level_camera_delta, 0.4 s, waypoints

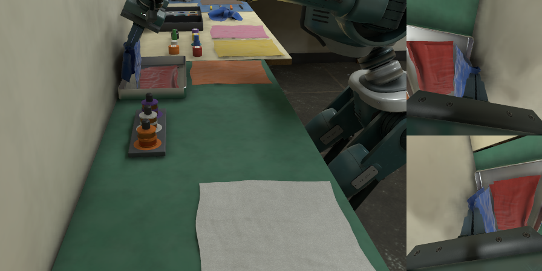R -217 299 1391, -46 86 -21, 88 48 4, 2. L -211 301 1189, -47 87 15, -88 -47 -4, 1. Base. Camera 449, -1 45 89, 100 1 0

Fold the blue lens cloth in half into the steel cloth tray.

R516518501501500504498 L516518500500500505499 B500500500
